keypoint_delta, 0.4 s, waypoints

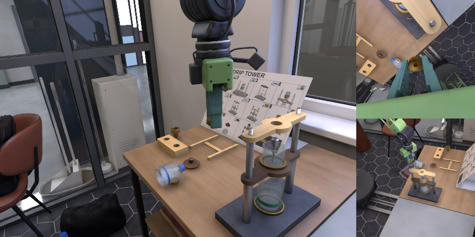R 61 190 429, 0 100 0, 6 0 -100, 28. Base. Camera 445, -3 37 93, 100 8 0

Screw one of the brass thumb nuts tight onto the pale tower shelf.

R556456465502501488500500507 B500500500
